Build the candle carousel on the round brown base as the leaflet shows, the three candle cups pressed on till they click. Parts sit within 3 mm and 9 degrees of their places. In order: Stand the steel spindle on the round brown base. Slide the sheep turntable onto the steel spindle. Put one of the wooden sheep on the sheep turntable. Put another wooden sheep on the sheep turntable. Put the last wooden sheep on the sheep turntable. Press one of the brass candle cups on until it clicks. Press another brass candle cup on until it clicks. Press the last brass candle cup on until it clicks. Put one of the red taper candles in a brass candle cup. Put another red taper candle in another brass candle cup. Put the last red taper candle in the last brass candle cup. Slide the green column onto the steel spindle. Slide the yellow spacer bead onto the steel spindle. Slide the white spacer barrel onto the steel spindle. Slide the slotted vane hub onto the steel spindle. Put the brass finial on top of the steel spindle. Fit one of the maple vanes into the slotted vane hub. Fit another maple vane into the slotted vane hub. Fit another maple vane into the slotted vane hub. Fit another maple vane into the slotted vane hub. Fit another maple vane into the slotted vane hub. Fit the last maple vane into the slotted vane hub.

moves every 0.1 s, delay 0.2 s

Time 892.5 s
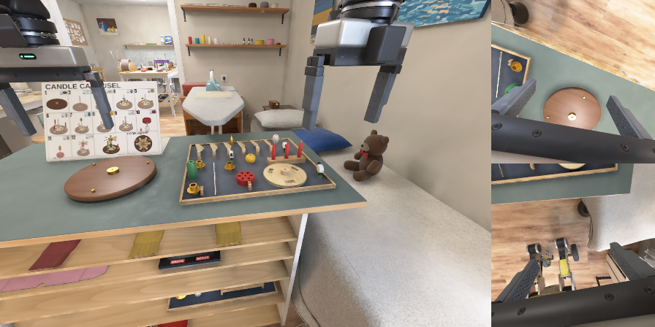C529 R538524323500600500595500532110e595489284 L421530331500600500405500468110e417491261 E482529

hold
R507501498e507507501
R518502495e517518502
R529504489e526527499
R535504481e530529492
R533503478e527527489
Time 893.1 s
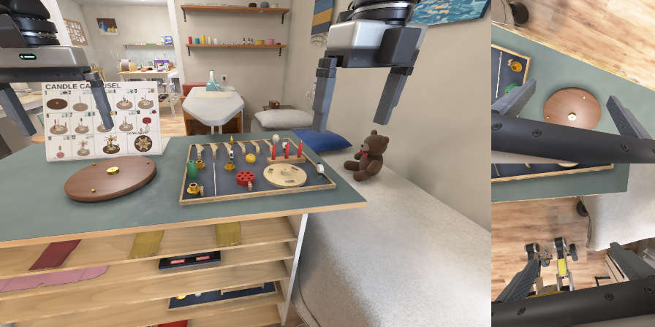C529 R545525321500600500595500532110e602496284 L421530331500600500405500468110e417491261 E482529

R526502479e521520488
R516501486e512510490
R507500494
hold
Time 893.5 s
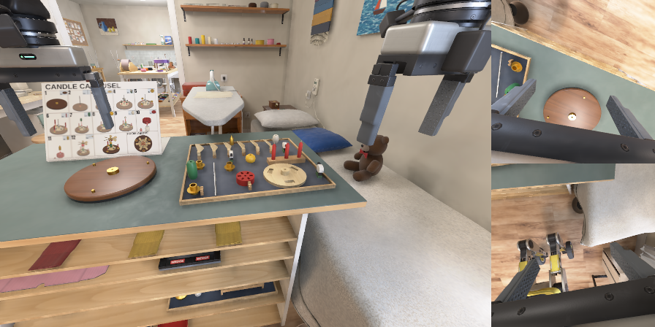C529 R556526313499600501595500532110e611505280 L421530331500600500405500468110e417491261 E482529

R500500500
hold
R500499500 L500498500
R500494500e500494500 L500494500e500494500
R499488500e500487500 L500489500e500488500
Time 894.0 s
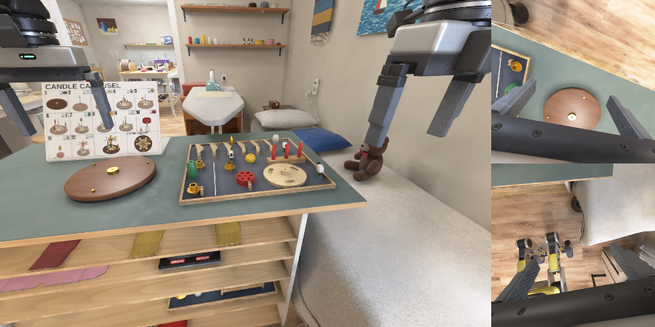C529 R557526313500600500595500532110e611505279 L421530331500600500405500468110e417491261 E482529

R499483500e500482500 L500483500e499482500
R500479500e500479500 L500479500e500479500
R500475500e499476500 L500475500e502478501
R500473500e498476500 L500474500e503479501
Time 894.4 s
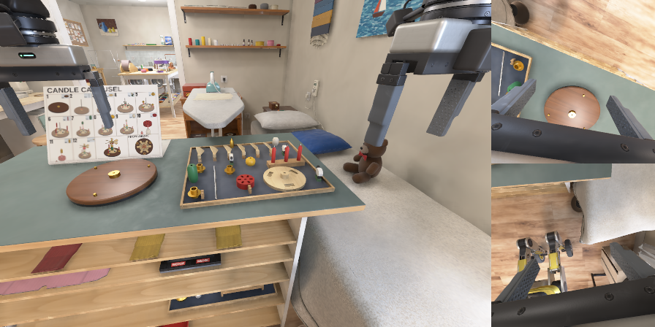C529 R557526313500600500595500532110e611503279 L421530331500600500405500468110e417490261 E482529

R500476500e499478500 L500476500e501480501
R500479500e500480500 L500479500e500480500
R500482500e501481500 L500481500e500480500
R500481500e500480500 L500480500e500480500
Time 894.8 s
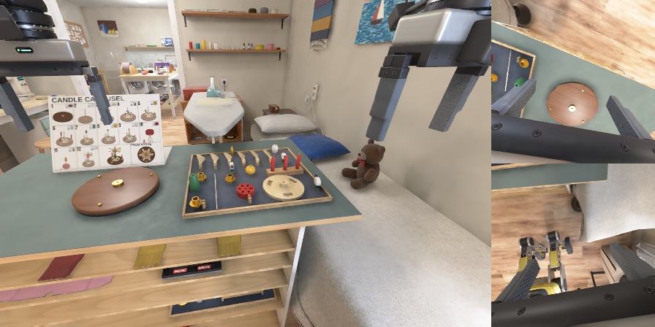C529 R557524313500600500595500532110e611502279 L421528331500600500405500468110e418490261 E482529

R500481500e500480500 L500481500e500480500
R500481500e500481500 L500482500e499480500
R500481500e500480500 L500481500e499480500
R500479500e500480500 L500479500e500480500
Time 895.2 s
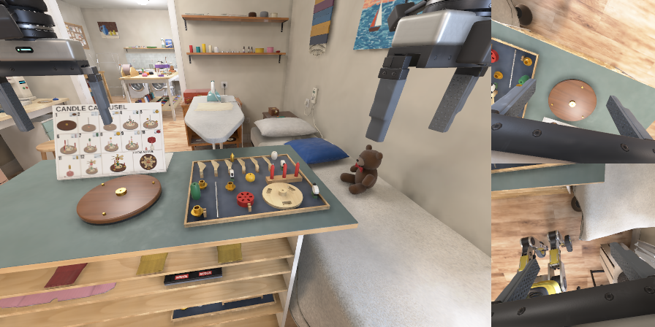C529 R557524313500600500595500532110e611503279 L421528331500600500405500468110e418490261 E482529

R500479500e500480500 L500479500e501480500
R500481500e500481500 L500481500e500480500
R500481500e500480500 L500481500e500480500
R500480500e500480500 L500480500e500480500
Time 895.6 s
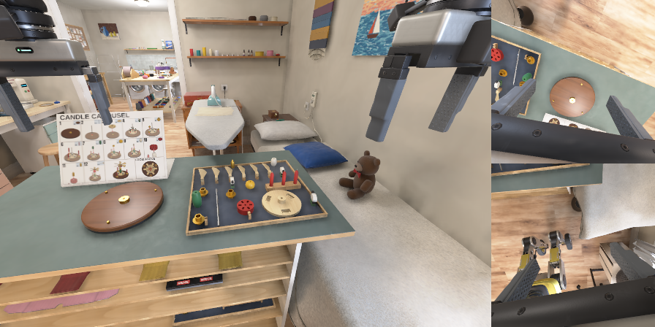C529 R557524313500600500595500532110e611503279 L421528331500600500405500468110e418490261 E482529

R500480500e500480500 L500480500e500480500
R500481500e500480500 L500480500e499480500
R500482500e501481500 L500482500e499480500
R500484500e502482500 L500485500e498480499
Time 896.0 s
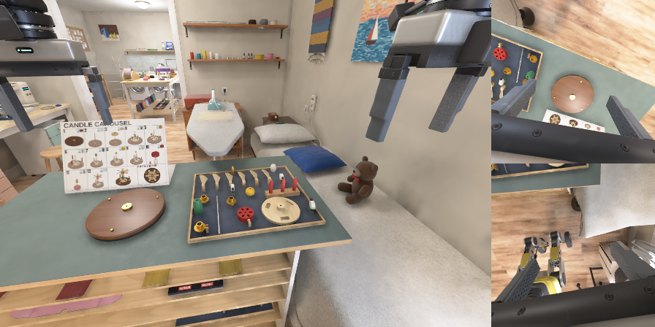C529 R557524313500600500595500532110e611503279 L421528331500600500405500468110e418490261 E482529

R500489500e502487500 L500490500e497484499
L500495500
hold
hold
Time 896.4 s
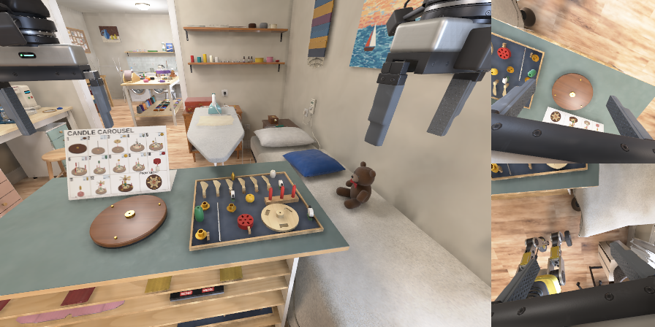C529 R557526313500600500595500532110e611505280 L421530331500600500405500468110e417491261 E482529

hold
L500499500
hold
B507500493
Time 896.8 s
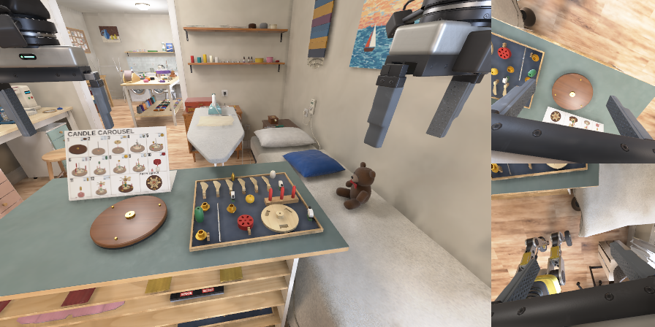C529 R557526313500600500595500532110e611505279 L421530331500600500405500468110e417491261 E482529

B521500480
B536499466
R501501504 L500502505 B548498455
R501501502 L501501503 B556497447
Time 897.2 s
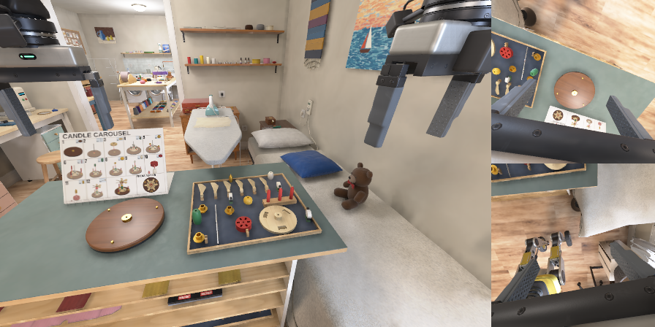C529 R557526313500600500595500532110e611505281 L421530331500600501405500468110e417492262 E482529

R501500500 B558497444
B556497447
B548498454
B537499464
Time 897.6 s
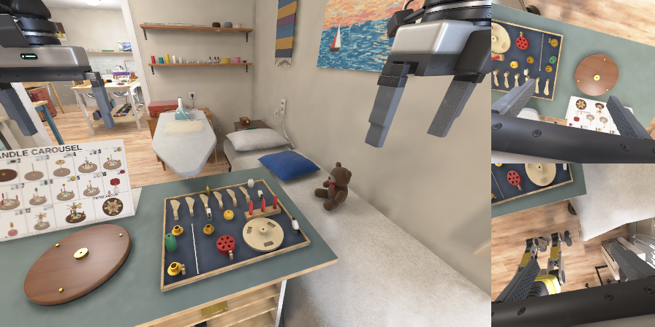C529 R557526313500600500595500532110e612505280 L422530331500600500405500468110e418492265 E482529

B523499478
R500499498 B508500491
L499499497 B499500493
R499499498 B498500484
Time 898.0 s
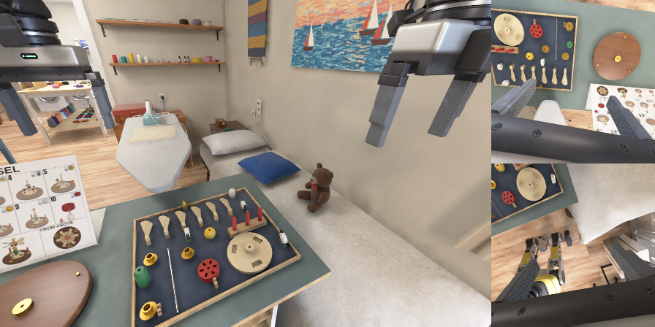C529 R557526313500600500595500532110e612505279 L422530331500600499405500468110e418492261 E482529

B500500472
R501501502 L502500503 B501500462
B500500452
B500500444
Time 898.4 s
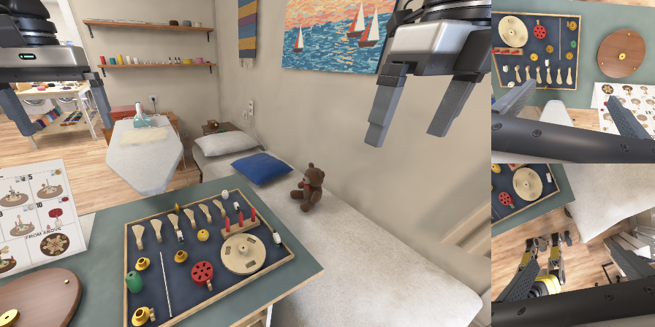C529 R557526313500600500595500532110e612505278 L421530331500600500405500468110e418491262 E482529

R501500499 B500500437
R501500500 B501500431
L501501501 B501500425
B500500422
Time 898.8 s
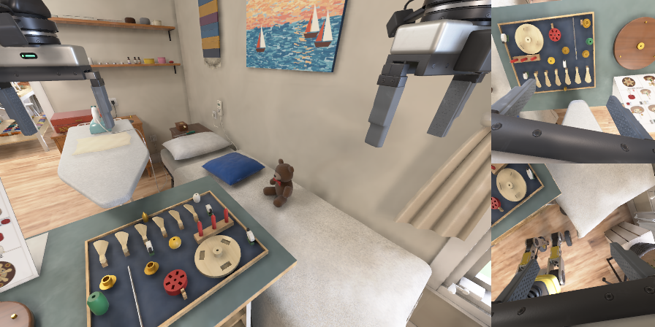C529 R557526313500600500595500532110e613505276 L422530331500600500405500468110e419492264 E482529

B500500420
B500500420
B500500420
B500500423
